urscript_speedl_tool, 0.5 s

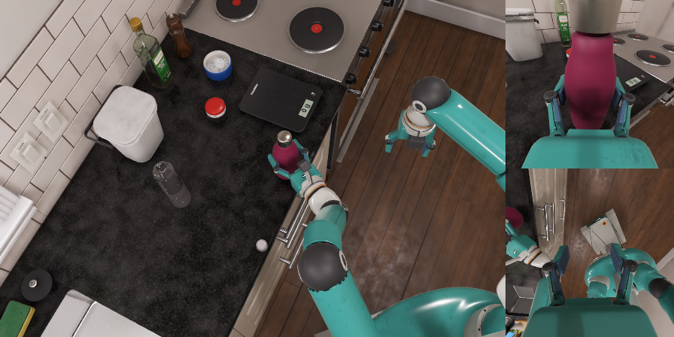R 265 1077 507, 0 100 -1, 98 0 -18, 70. L -27 1221 579, -52 15 84, 85 0 53, 66. Camera 1342, -8 91 40, 100 9 0

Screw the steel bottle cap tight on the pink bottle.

speedl(in_tool([-0.005, -0.009, 0.001, 0.00, 0.00, 0.00]), a=5) # right
rq_move(69) # right
speedl(in_tool([-0.027, 0.131, -0.176, -0.13, 0.01, 0.03]), a=5) # left
rq_move(106) # left
